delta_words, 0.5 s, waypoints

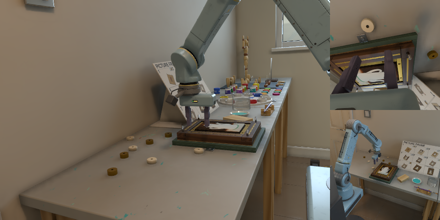R 65 217 836, 0 100 0, -90 0 44, 46. Base. Camera 304, -1 20 98, 100 7 0

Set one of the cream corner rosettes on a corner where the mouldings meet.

R right 2 down 27 near 34 tipaway 0 B500500500
